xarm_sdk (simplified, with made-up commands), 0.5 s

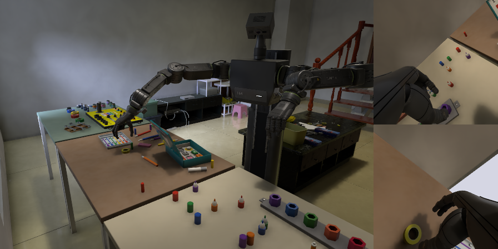R 714 -340 88, 0 0 -100, 92 -38 0, 56, tips 13 4 105, 20 72 105, 5 73 105, -8 34 55, -18 33 50. L 550 330 217, 1 0 -100, -98 18 -1, 19, tips 12 -17 104, 13 -61 105, 5 -37 62, -8 -34 55, -18 -32 50. Base. Camera 1346 655 517, -70 -64 -31, -68 74 0
right.set_servo_cartesian([714.4, -340.3, 87.8, 179.9, 0.1, 67.6])
right.set_gripper_position(586)
right.move_thumb(12.6, 4.3, 104.8)
right.move_index(19.7, 72.3, 105.1)
right.move_middle(5.2, 72.7, 105.1)
right.move_ring(-8.3, 34.0, 55.1)
right.move_little(-17.9, 32.7, 49.8)
left.set_servo_cartesian([550.0, 330.0, 216.8, -179.5, 0.3, -100.1])
left.set_gripper_position(201)
left.move_thumb(12.2, -17.4, 104.2)
left.move_index(12.9, -61.4, 105.1)
left.move_middle(5.3, -36.8, 62.4)
left.move_ring(-8.0, -34.0, 55.3)
left.move_little(-17.7, -32.3, 49.7)
base.move(0.0, 0.0, 0.0)

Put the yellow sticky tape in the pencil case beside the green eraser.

right.set_servo_cartesian([713.8, -339.3, 61.2, 179.9, 0.1, 67.6])
right.set_gripper_position(552)
right.move_thumb(12.6, 7.0, 104.7)
right.move_index(19.7, 72.0, 105.1)
right.move_middle(5.2, 71.7, 105.1)
right.move_ring(-8.4, 34.1, 54.6)
right.move_little(-17.7, 32.7, 49.8)
left.set_gripper_position(204)
left.move_thumb(12.4, -17.8, 104.3)
left.move_index(12.8, -61.2, 105.1)
left.move_middle(5.3, -37.0, 61.9)
left.move_ring(-8.0, -34.0, 55.1)
left.move_little(-17.2, -32.4, 49.2)
base.move(-0.1, 0.0, 0.0)
